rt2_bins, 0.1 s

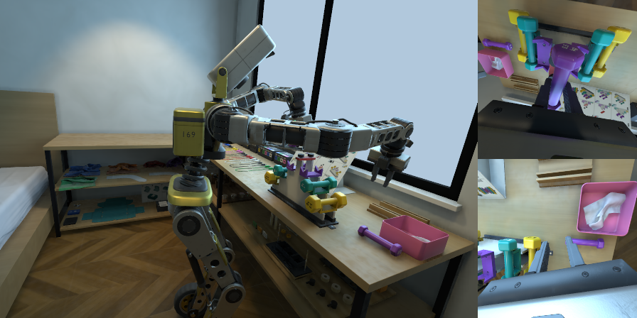R 610 -253 216, 18 29 -94, 49 -85 -17, 32. L 433 12 296, 32 -7 -94, -13 98 -12, 24. Base. Camera -74 -939 471, 21 94 -25, 98 -20 8

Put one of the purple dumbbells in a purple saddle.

0 128 128 128 128 128 128 180 128 128 128 128 128 128 254 128 128 132
